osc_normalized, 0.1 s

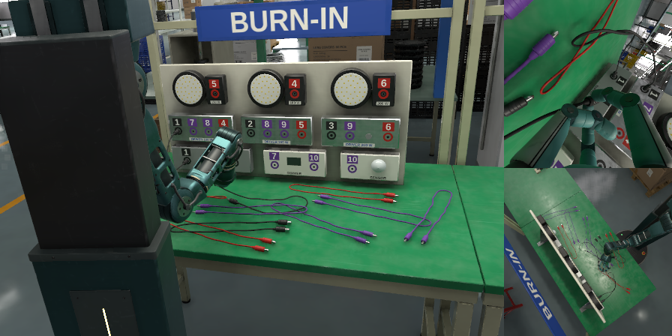R 524 -93 83, 75 43 -51, 48 18 86, 23, tips 0 30 106, 13 8 150, -12 7 149. Base. Camera -819 -360 676, 92 9 -39, 7 -100 -7

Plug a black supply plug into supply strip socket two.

[0.069, 0.045, 0.003, 0.043, 0.054, -0.144, 0.90, 0.000, 0.000, 0.000, 0.000, 0.000, 0.000, 0.000, 0.000, 0.000, 0.000, 0.000, 0.000]
